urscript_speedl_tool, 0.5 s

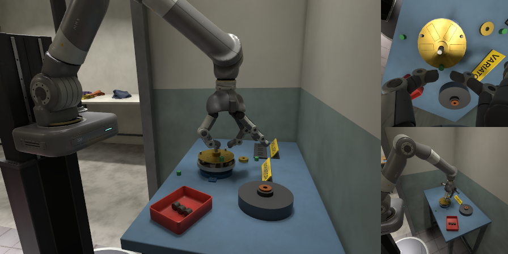R 94 255 698, -3 100 -1, 98 3 21, 22, tips 0 -24 158, 30 124 157, 0 21 160, -30 125 157. Base. Camera 361, -1 26 97, 100 4 0

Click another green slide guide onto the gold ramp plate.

speedl(in_tool([0.102, 0.172, 0.001, -0.08, 0.02, 0.94]), a=5)
rq_move(218)
set_thumb([0.000, 0.000, 0.000])
set_index([0.000, 0.000, 0.000])
set_middle([0.000, 0.000, 0.000])
set_ring([0.000, 0.000, 0.000])
set_base([0.000, 0.000, 0.000])
